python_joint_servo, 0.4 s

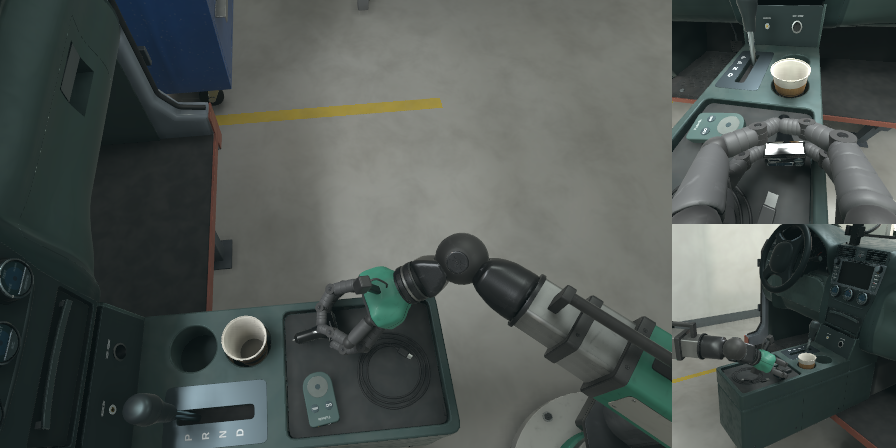R joints 88 39 39 50 -60 23, 234 -675 45, 68 -47 -56, -57 -82 0, 0, tips 18 -9 139, 18 2 136, -18 30 146, -18 -29 146. Torso joints 414. Camera 392 -507 805, -36 -32 -88, -64 77 -2
arm.servo_j([1.540, 0.039, 0.039, 0.868, -1.054, 0.394])
arm.gripper.move(0.000)
arm.move_thumb(0.018, -0.009, 0.139)
arm.move_index(0.018, 0.002, 0.136)
arm.move_middle(-0.018, 0.030, 0.146)
arm.move_ring(-0.018, -0.029, 0.146)
torso.move(0.414)

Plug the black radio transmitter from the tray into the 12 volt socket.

arm.gripper.move(0.028)
arm.move_thumb(0.018, -0.024, 0.144)
arm.move_index(0.018, 0.021, 0.144)
arm.move_middle(-0.018, 0.016, 0.143)
arm.move_ring(-0.018, -0.017, 0.143)
torso.move(0.435)
